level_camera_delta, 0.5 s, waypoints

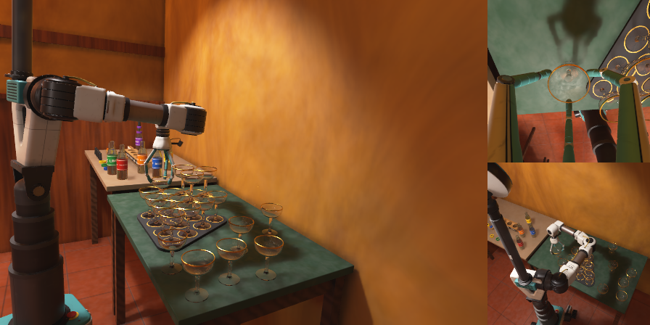R -350 404 1436, -1 100 0, -7 0 -100, 81, tips 0 -46 199, 40 24 199, -41 24 199. Base. Camera 534, 1 20 98, 100 -7 0

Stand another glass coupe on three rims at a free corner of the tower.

R519344406500500500485t500511499i486491498m515491498 B500500500
